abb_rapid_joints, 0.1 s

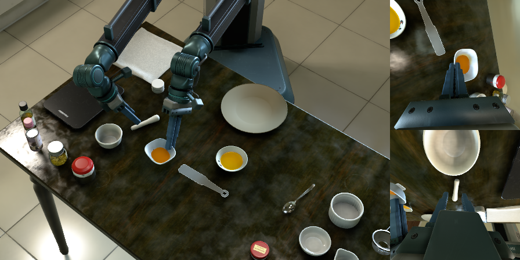R joints 28 212 228 21 -108 42, 769 -456 809, -11 45 -89, -92 -38 -7, 34. L joints -33 227 237 -5 -56 -110, 901 -353 825, 51 -24 -83, 44 -75 49, 2. Torso joints 534. Camera 1956 -384 2186, -63 6 -78, 10 100 0
T_ROB_R: MoveAbsJ [27.7,212.2,227.7,21.1,-107.7,42.4], vmax, fine, tool0;
T_ROB_R: g_MoveTo 34.0;
T_ROB_L: MoveAbsJ [-32.6,226.8,236.9,-5.3,-55.9,-110.3], vmax, fine, tool0;
T_ROB_L: g_MoveTo 1.5;
Set_torso [533.7];

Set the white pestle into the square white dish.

T_ROB_R: MoveAbsJ [27.7,211.6,227.1,20.9,-107.5,42.4], vmax, fine, tool0;
T_ROB_L: MoveAbsJ [-32.6,227.1,237.2,-5.3,-56.0,-110.2], vmax, fine, tool0;
T_ROB_L: g_MoveTo 0.0;
Set_torso [517.2];
